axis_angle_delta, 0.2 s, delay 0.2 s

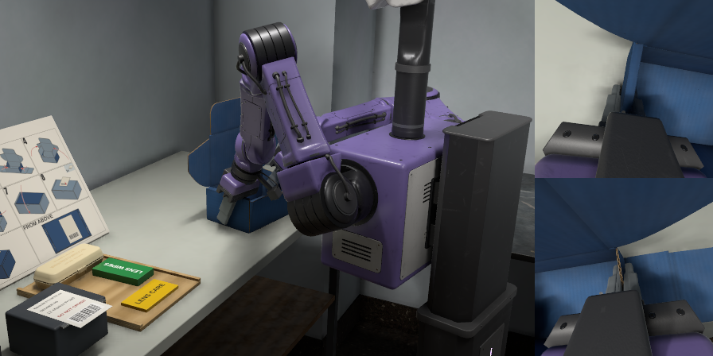R 510 -149 882, 60 3 -80, 5 -100 0, 6. L 475 62 866, 41 4 -91, 3 -100 -3, 15. Base. Camera -559 1136 1475, 61 -72 -33, -76 -65 1

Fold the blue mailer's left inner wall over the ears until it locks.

right position: 0.3 -0.2 -0.3; rotation: 0.08 0.74 -0.66 0.7; gripper: 0.0
left position: 0.2 -0.1 0.0; rotation: -0.63 -0.76 -0.17 3.0; gripper: 1.3
base: 0.0 0.0 0.0
